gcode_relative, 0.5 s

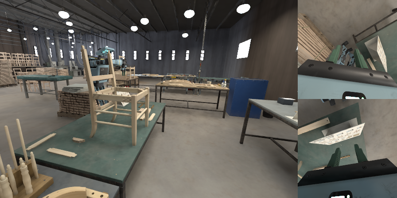R 465 14 1072, 1 0 -100, 8 100 0, 43. L 300 421 1117, -1 0 -100, 69 -72 0, 43. Base. Camera 1533 -2215 1253, -25 94 -24, 97 26 2

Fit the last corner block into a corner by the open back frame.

T1 G91 G1 X0.0 Y0.0 Z0.0 A0.0 B0.0 C0.0 S42.9
M100 (base) -0.1 -72.4 -0.1
